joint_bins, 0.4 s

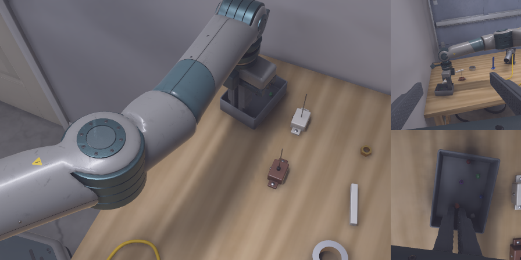R joints 83 8 -92 41 -94 83 11, 798 -115 18, 1 -2 -100, 39 -92 2, 8. L joints 31 35 20 131 -83 86 -8, 519 241 357, 49 -85 -21, -87 -50 2, 128. Torso joints 744. Camera 489 -593 864, 21 48 -85, 88 -48 -6

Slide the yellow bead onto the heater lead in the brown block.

131 143 132 156 125 115 134 13 128 128 128 128 128 128 128 255 128
